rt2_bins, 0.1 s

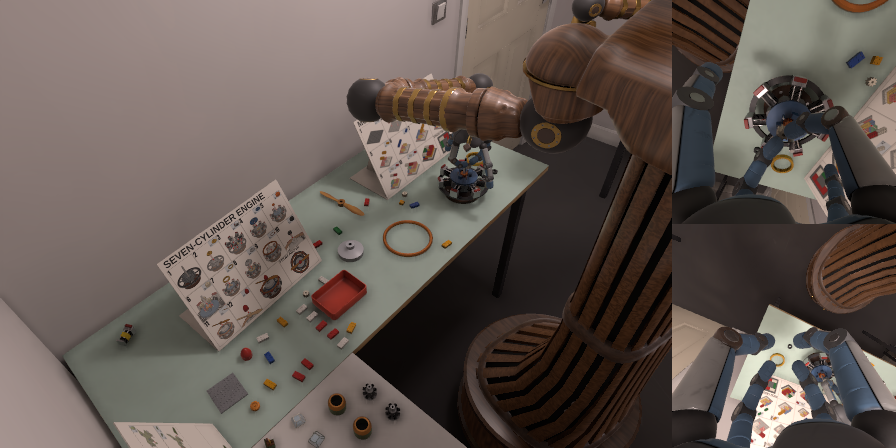R 435 -302 1116, 0 0 -100, 10 100 0, 43, tips 0 -32 179, 32 0 179, 0 31 179, -32 0 179. L 516 0 937, 0 1 -100, 12 99 1, 10, tips 0 14 163, 116 0 177, 0 -15 163, -116 0 177. Base. Camera -408 982 1965, 64 -32 -70, -52 -85 -9

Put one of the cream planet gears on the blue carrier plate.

0 128 128 128 128 128 128 199 128 128 128 128 128 128 128 128 128 128 128 128 128 128 122 128 128 128 255 128 128 128 128 128 128 128 128 128 128 128 128 128 128 128
